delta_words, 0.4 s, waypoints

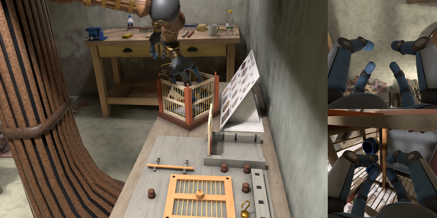R 98 533 1259, 34 87 -37, 12 35 93, 33, tips 0 -26 179, 26 0 179, 0 26 179, -26 0 179. L -71 569 2073, 0 100 1, 62 1 -79, 60, tips 0 40 179, 39 0 179, 0 -40 179, -40 0 179. Camera 673, -3 44 90, 100 7 0

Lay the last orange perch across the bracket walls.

R left 5 up 81 near 17 tipaway 1 cw 2 open 1i500500500m500499499r501500499 L right 0 open 1t500500500i500500500m500499500r499500500
